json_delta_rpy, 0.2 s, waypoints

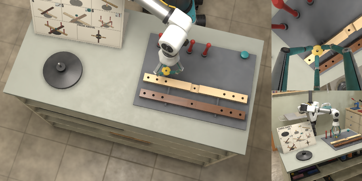R 653 -158 84, 1 0 -100, 100 9 1, 30, tips 0 -20 198, 20 11 199, -18 11 198. Base. Camera 1150 -298 1422, -29 0 -96, 4 100 -1

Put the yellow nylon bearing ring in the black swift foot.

{"arm": {"position": {"x": -8.0, "y": -65.5, "z": 9.1}, "rotation": {"roll": -0.1, "pitch": 0.6, "yaw": 6.0}, "grip": 0.09, "thumb": {"thumb_x": 0.0, "thumb_y": 13.4, "thumb_z": -4.1}, "index": {"index_x": -19.5, "index_y": -11.1, "index_z": -7.0}, "middle": {"middle_x": 19.0, "middle_y": -10.3, "middle_z": -7.0}}, "base": {"forward": 0.0, "left": 0.2, "turn_left": 0.0}}
